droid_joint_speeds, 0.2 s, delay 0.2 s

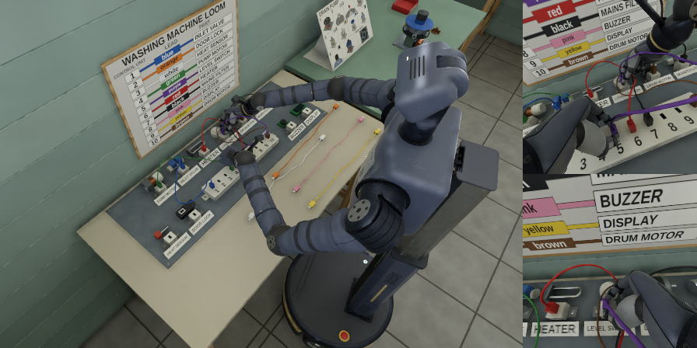R joints 51 34 -67 60 50 -33 80, 709 -222 60, 20 59 -78, 83 -53 -18, 3, tips 11 35 124, 18 61 125, 6 45 63, -11 43 56, -22 41 51. L joints 35 3 -49 73 22 -52 40, 583 -97 63, -5 -36 -93, -97 24 -4, 4, tips 16 -34 124, 17 -61 125, 7 -45 63, -10 -43 56, -22 -42 51. Torso joints 783. Base. Camera 164 679 1194, 22 -54 -81, -91 -41 3

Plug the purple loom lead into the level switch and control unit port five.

[0.00, -0.01, 0.00, -0.02, 0.01, 0.01, -0.02, 1.00, 0.000, 0.000, 0.000, 0.000, 0.000, 0.000, 0.000, 0.000, 0.000, 0.000, 0.000, 0.000, 0.000, 0.000, 0.000, 0.00, 0.00, 0.00, 0.00, 0.00, 0.00, 0.00, 1.00, 0.000, 0.000, 0.000, 0.000, 0.000, 0.000, 0.000, 0.000, 0.000, 0.000, 0.000, 0.000, 0.000, 0.000, 0.000, 0.000, 0.000, 0.000, 0.00]
